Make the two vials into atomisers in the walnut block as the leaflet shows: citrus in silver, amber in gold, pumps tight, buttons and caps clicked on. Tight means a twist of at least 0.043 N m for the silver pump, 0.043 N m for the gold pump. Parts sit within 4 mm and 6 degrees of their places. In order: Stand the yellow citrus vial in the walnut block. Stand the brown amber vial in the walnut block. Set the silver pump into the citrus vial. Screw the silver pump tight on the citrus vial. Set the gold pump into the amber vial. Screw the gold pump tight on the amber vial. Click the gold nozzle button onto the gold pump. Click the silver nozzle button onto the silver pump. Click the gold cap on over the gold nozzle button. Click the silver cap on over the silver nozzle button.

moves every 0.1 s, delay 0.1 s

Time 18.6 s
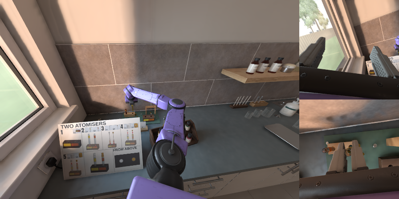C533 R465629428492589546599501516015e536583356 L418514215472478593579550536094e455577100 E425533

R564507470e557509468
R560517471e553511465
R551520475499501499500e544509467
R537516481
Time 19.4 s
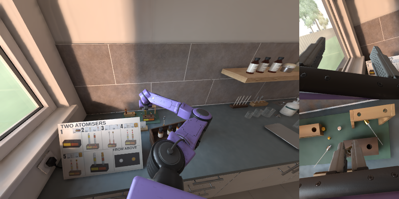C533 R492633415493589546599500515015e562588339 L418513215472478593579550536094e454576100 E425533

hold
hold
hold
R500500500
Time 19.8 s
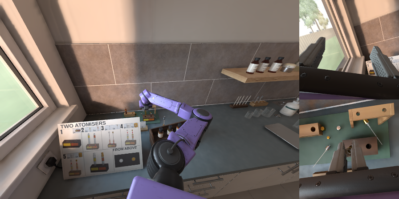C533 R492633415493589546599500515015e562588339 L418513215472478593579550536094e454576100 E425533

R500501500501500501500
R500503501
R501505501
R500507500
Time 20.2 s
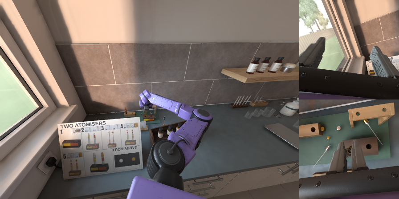C533 R492634415493588546599500515015e563588338 L418513215472478593579550536094e454576100 E425533

R500507500
R500507500
R500507500
R500508500
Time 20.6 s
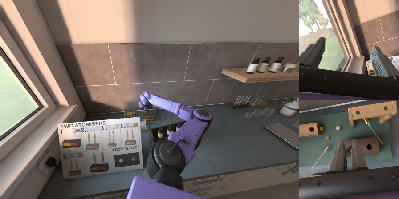C533 R492636415493588546599500515015e563589338 L418513215472478593579550536094e454576100 E425533

R500508500
R500507500
R500507499
R500507499
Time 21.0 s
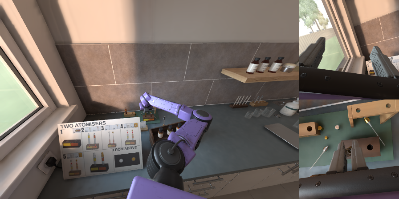C533 R492639415493588546599500515015e563589338 L418513215472478593579550536094e454576100 E425533

R500507500
R500507500
R500508500
R500508500
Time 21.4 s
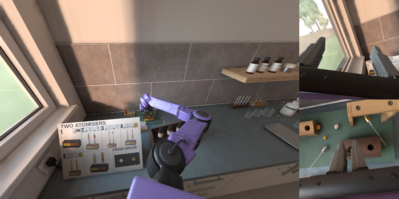C533 R492641415493588546599500515015e563590338 L418513215472478593579550536094e454576100 E425533

R500508500
R500506500
hold
R500500500 B500500500
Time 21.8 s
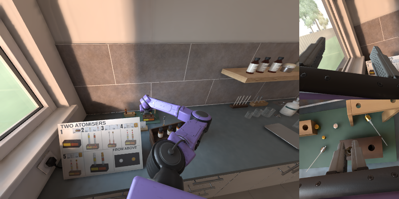C533 R492643415493588547599500515015e562590338 L418513215472478593579550536094e454576100 E425533

hold
hold
hold
hold
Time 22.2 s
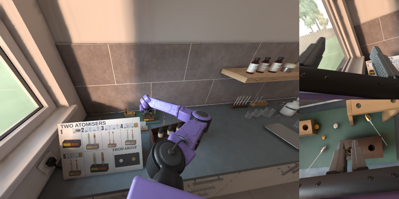C533 R492643415493588546599500515015e563590338 L418513215472478593579550536094e455576100 E425533

hold
R500500499500500500510
hold
hold
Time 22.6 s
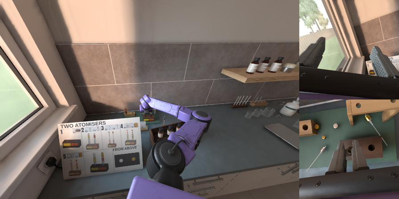C533 R492643415493588546599500515025e563590338 L418513215472478593579550536094e454576100 E425533

hold
R500499500
R501494497
R501486493
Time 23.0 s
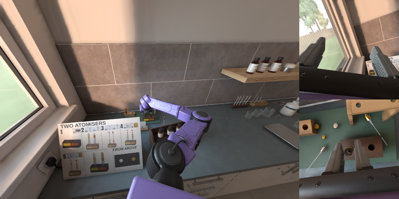C533 R492642415493588546599500515025e563590338 L418513215472478593579550536094e454576100 E425533

R499471486
R495459481
R476460486500498500500
R455471497500497499500
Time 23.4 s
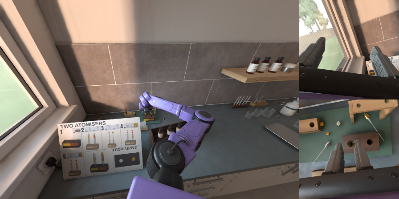C533 R491633410492588547599501515025e564589337 L418513215472478593579550536094e454576100 E425533

R435486510500495499500
R427498518500495499500
R426503521500495500500
R429504521501495500500
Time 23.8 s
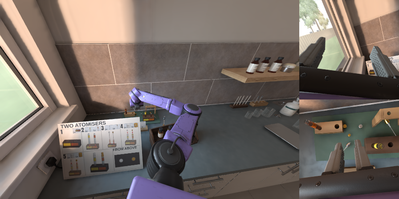C533 R469629414491588546598499521025e548585350 L418513215472478593579550536094e455576100 E425533

R438503518501496501500
R448504516501496501500
R465507513
R480510510
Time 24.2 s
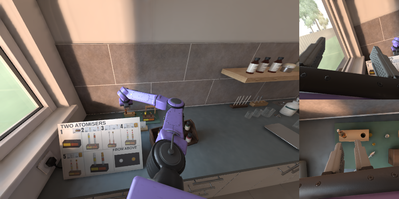C533 R450630420489588545597500525025e532582357 L418513215472478593579550536094e455576100 E425533

R493508507
hold
R501501501
hold
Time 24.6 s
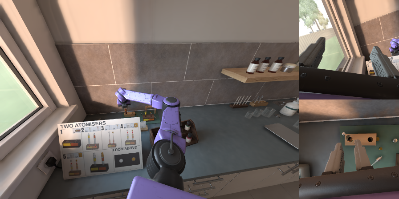C533 R448632422488588546597500525025e529582358 L418513215472478593579550536094e454576100 E425533

hold
hold
R499505504
R498510507
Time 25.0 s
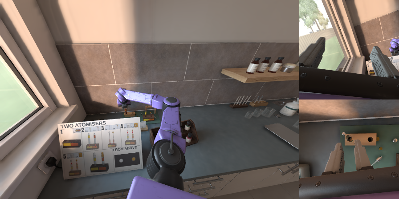C533 R448633422488588546597500525025e530582358 L418513215472478593579550536094e455576100 E425533

R497518511
R496524513
R496526514
R497524512
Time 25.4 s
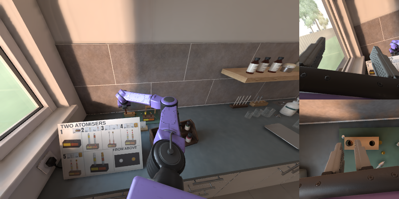C533 R447638425488588546597500525025e527582358 L418513215472478593579550536094e454576100 E425533

R498518509
R499512506
R499506503
hold
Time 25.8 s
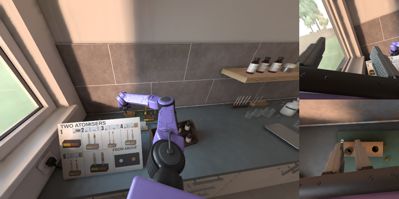C533 R447644428488588546597500525025e524582359 L418513215472478593579550536094e454576100 E425533

hold
hold
R500500500500500500484
hold
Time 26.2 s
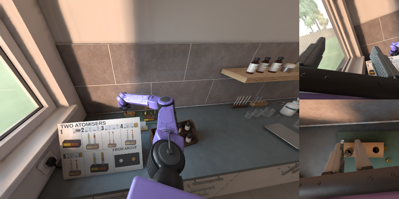C533 R447645429488588546597500525023e523582359 L418513215472478593579550536094e454576100 E425533

hold
hold
hold
R500500500500500500494
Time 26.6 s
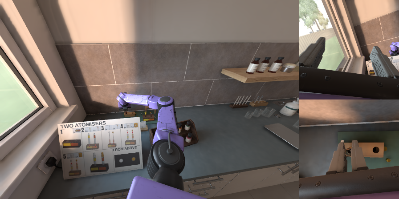C533 R447645429488588546597500525015e523582359 L418513215472478593579550536094e454576100 E425533

hold
hold
R500491500
R500480500
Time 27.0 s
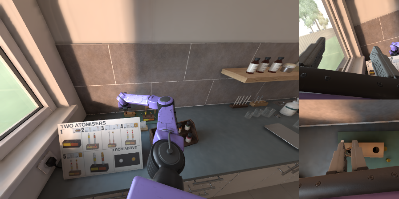C533 R447644429488588546597500525015e523582359 L418513215472478593579550536094e454576100 E425533

R501459500
R505443499
R521438495500502500500
R541444491500504499500
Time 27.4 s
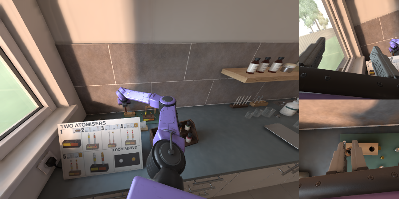C533 R448629428488588546597500525015e526581359 L418513215472478593579550536094e455576100 E425533

R563460487500507499500e551510485
R576474485500508499500e559511478
R584484484499509499500
R585488484499509499500
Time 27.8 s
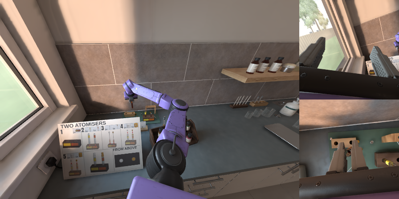C533 R470618424491588547598500518015e544585352 L418513215472478593579550536094e454576100 E425533

R584489483499509500500
R581493483500509500500
R570507486500507499500
R555524489500506499500
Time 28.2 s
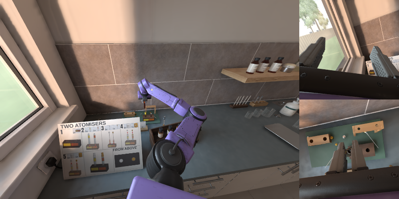C533 R496615418496588548600501508015e561589340 L418513215472478593579550536094e454576100 E425533

R533541494
R515547497e512513484
R504542499
R500530499
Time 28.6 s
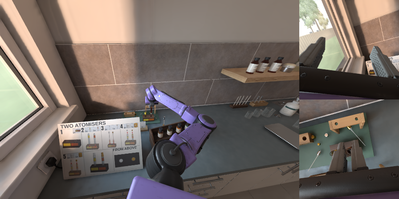C533 R505629416498588548600500505015e566594333 L418513215472478593579550536094e454576100 E425533

R500516499
hold
hold
hold
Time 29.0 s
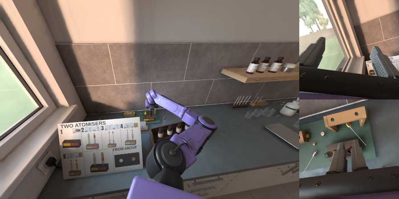C533 R505633416498588548600500505015e566595333 L418513215472478593579550536094e454576100 E425533

hold
R500501500
R500501500
R500503500499500500500
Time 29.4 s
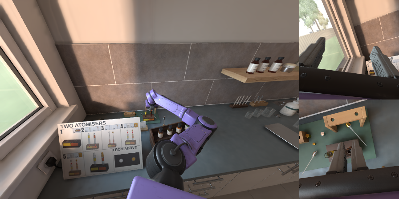C533 R505633416498588548600500505015e567595333 L418513215472478593579550536094e454576100 E425533

R500505500
R499507500
R499507500
R500507500
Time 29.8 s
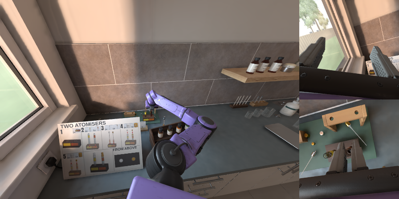C533 R505635416498588547600500505015e566595333 L418513215472478593579550536094e454576100 E425533

R500507500
R500507499
R500507499
R500507500
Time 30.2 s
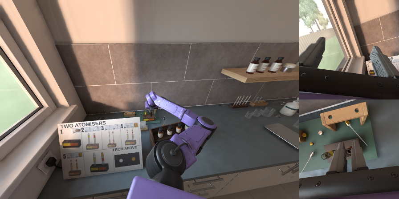C533 R505637416498588547600500505015e566596333 L418513215472478593579550536094e454576100 E425533

R500507500
R500508500
R500508500
R500508500
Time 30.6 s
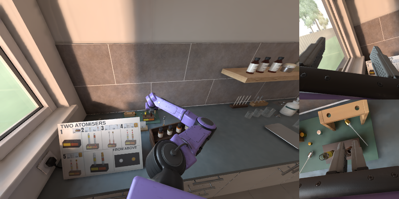C533 R505640416498588547600500505015e566597332 L418513215472478593579550536094e454576100 E425533

R500507500
R500507500
R500507500
R500506500
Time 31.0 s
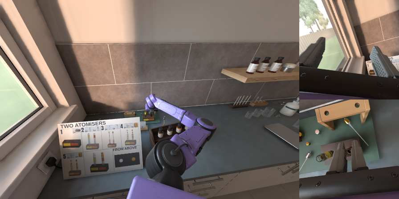C533 R505642416498588547600500505015e566598332 L418513215472478593579550536094e454576100 E425533

R500504500
hold
R500500500
hold
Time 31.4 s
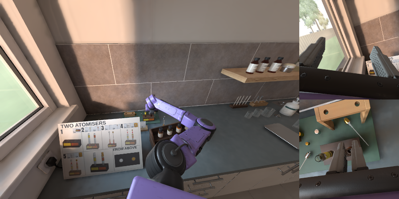C533 R505643417498588547600500505015e566598333 L418513215472477593579550536094e454576101 E425533

hold
hold
hold
hold
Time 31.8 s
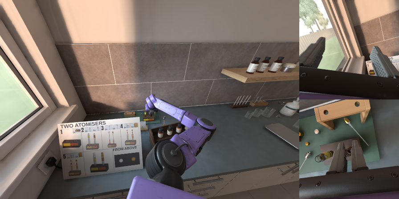C533 R505643416498588547600500505015e566598332 L418513215472478593579550536094e454576100 E425533

R500500500500500500510
hold
hold
hold
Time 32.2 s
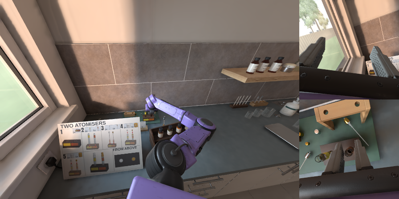C533 R505643416498588547600500505025e566598332 L418513215472478593579550536094e454576100 E425533

R500496500
R500489500
R499476500500499500500
R498459499499496499500
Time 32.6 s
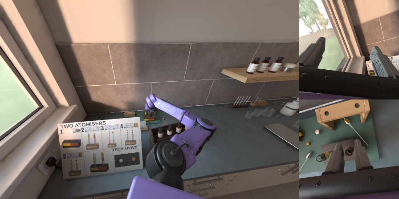C533 R505640416498588547600500505025e566597332 L418513215472478593579550536094e454576100 E425533

R493453499496486496500
R485461498491470492500
R477478497487456489500
R472495496485447488500
